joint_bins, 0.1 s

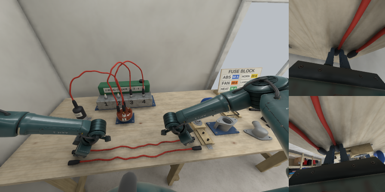R joints 95 37 -127 114 -108 96 -8, 373 -293 17, 0 -64 -77, 100 -1 1, 17. L joints 90 35 -121 112 -111 101 -10, 384 278 16, 3 65 -76, -100 2 -2, 17. Torso joints 336. Base. Camera 116 -12 501, 81 -11 -58, -13 -99 0

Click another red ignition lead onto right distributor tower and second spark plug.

133 135 130 138 122 125 134 0 133 136 130 140 121 125 135 0 128 128 128 128
